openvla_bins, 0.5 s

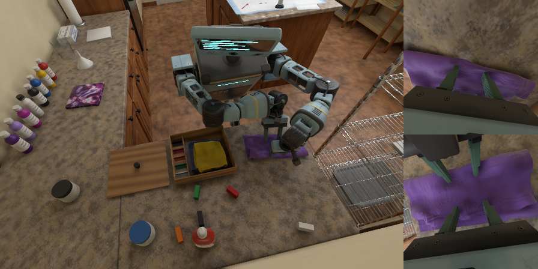R 360 20 980, 7 89 46, -100 6 2, 54. L 369 90 935, 5 39 92, -100 7 2, 54. Base. Camera 1763, -5 -57 -82

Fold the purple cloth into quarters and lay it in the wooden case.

129 132 130 128 128 128 125 128 129 131 128 128 128 124 128 128 128
